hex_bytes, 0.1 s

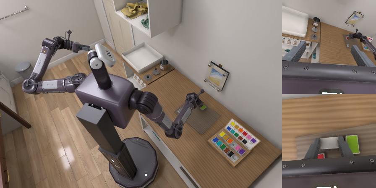R 372 1231 846, 47 82 33, 57 1 -82, 44. L -463 718 1035, 84 48 24, 44 -36 -82, 110. Base. Camera 1260, -9 78 62, 99 11 0

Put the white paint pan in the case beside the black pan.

83F80C7A0800800800A50800800800800800800000800800800
